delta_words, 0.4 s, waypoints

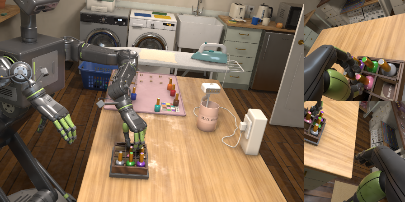R -249 569 930, 1 100 0, 97 0 -24, 96, tips 15 -12 123, 21 106 124, 4 106 125, -13 107 122, -28 104 102. L -2 689 1088, 6 100 -7, -71 10 69, 19, tips 16 -30 124, 24 -64 125, 6 -63 125, -10 -41 62, -21 -39 57. Base. Camera 1626, 4 41 91, 99 -11 0

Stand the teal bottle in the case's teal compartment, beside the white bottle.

R right 0t500500500 L right 10 up 28 away 48 cw 1 open 7t499504501i500497501m500497501r500500504l500500502 B500500500
